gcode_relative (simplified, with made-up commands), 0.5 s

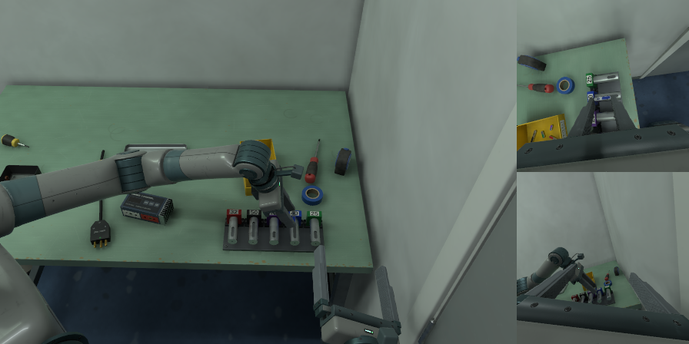R 579 -354 292, 75 65 -7, 57 -70 -42, 128. L 708 -102 100, 34 -19 -92, -72 -68 -12, 38. Camera 97 -559 1081, 50 46 -73, 68 -73 0

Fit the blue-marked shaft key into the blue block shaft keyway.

T1 G91 G1 X0.0 Y-0.1 Z0.0
T2 G91 G1 X-3.9 Y-5.8 Z-1.4 A-0.2 B-0.6 C-0.1 S27.5
